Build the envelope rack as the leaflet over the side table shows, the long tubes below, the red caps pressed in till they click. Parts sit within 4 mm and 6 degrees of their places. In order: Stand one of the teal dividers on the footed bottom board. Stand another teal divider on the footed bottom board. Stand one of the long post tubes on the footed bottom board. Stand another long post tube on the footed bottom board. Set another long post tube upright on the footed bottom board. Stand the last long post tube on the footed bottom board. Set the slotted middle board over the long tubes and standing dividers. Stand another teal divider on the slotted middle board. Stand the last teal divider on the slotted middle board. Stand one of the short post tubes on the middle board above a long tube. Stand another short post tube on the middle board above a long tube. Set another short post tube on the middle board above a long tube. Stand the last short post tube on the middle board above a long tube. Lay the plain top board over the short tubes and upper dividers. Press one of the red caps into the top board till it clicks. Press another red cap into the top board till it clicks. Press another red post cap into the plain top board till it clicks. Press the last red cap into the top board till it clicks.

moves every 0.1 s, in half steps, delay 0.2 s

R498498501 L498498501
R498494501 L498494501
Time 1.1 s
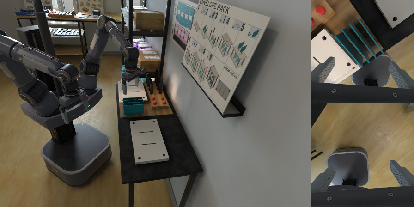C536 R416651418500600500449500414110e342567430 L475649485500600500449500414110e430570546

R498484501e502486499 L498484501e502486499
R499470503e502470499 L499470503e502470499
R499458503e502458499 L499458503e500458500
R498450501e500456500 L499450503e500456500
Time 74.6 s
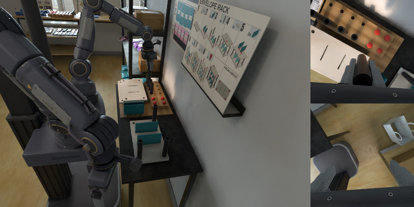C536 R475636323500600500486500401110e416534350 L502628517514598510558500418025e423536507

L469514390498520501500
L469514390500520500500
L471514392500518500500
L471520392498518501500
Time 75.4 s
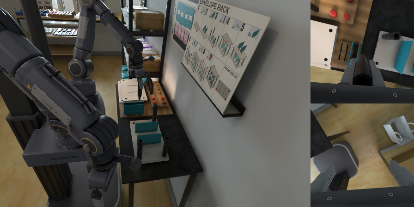C536 R475636323500600500486500401110e416534350 L489636468517598506531500405025e426534499

L483552434498512501500e559512468
L488546464498506501500e544510473
L493536485
L497520497
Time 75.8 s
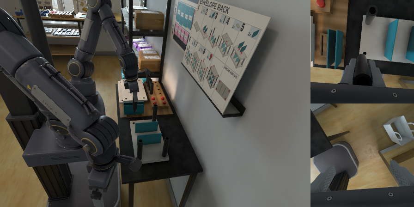C536 R475636322500600500486500401110e416534350 L484647451517599504521500402025e438536492

hold
hold
hold
hold
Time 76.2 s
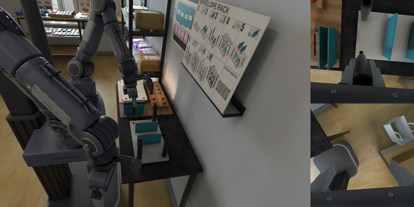C536 R475636322500600500486500401110e416534350 L484651450517598504521500402025e440537491

hold
L497500505
hold
L499498503
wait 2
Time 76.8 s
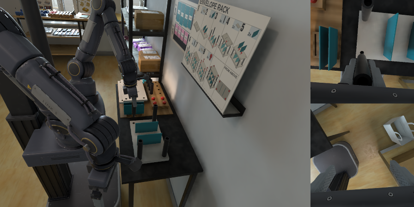C536 R475636322500600500486500401110e416534350 L484651451517599504521500402025e440537491

L498518501500500500506
L498538501
L498550501
L498546501
L498538501
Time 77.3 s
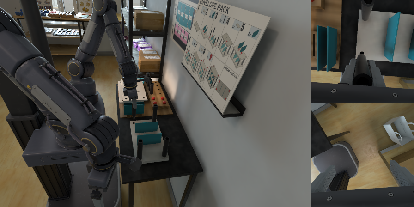C536 R475636322500600500486500401110e416534350 L484655451517599504521501402025e443538489

L498528501
L498526501
L496526501
L496526501
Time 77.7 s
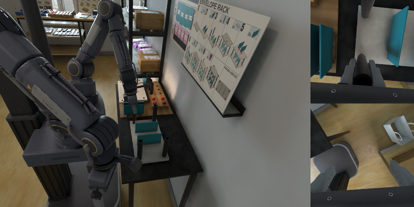C536 R475636322500600500486500401110e416534350 L484663450517599504521501402025e450541484

L498526501
L499516503
hold
L498500501499500498506
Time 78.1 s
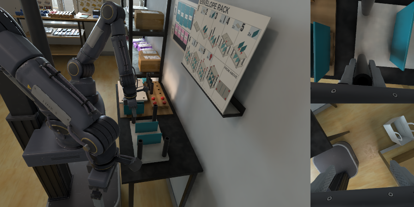C536 R475636322500600500486500401110e416534350 L484670451517599504521501402025e454543479

hold
hold
hold
hold
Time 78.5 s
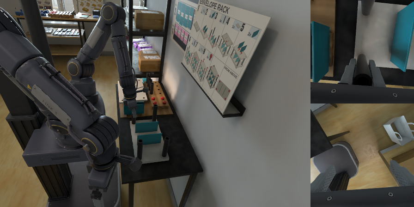C536 R475636322500600500486500401110e416534350 L484670451517598504521500402025e454543479

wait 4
R497500522 L498500501500500500540
R496500545500496500500 L498500501500500500540
R494502573500494500500 L499500503498500501540
R492504593500492500500 L499500503498500501540
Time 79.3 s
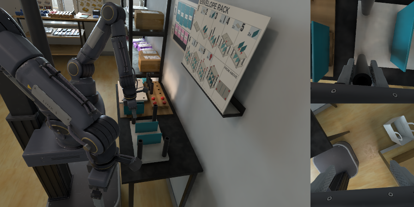C536 R475636325500600500486500401110e413534350 L484670450517598504521500402046e454543479

R492506606502490499500 L501498502500500500540
R493506614503490501500 L498494501500500500528
R493508614503490501500 L498478501
R492506612502490499500 L498458501
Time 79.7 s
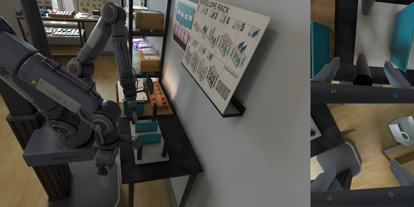C536 R474637345500600500493500400110e409535349 L484670451517599504521500402104e454543480

R492506612504490499500 L498434501
R491506614504490501500 L497416503
R492506612503490501500 L495424512500502500500
R493506614503490501500 L493442523
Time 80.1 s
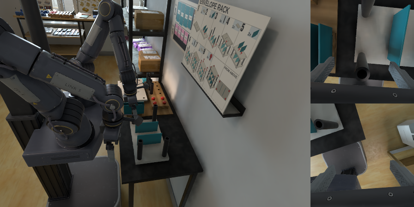C536 R473639366500600501499501400110e411535347 L484662450517599503521500402110e448540485

R492508612504492501500 L487472544499502503500
R493508616504490501500 L481490565499504503500
R493506616504490501500 L475500586499506503500
R493506616504490501500 L471502600497506505500
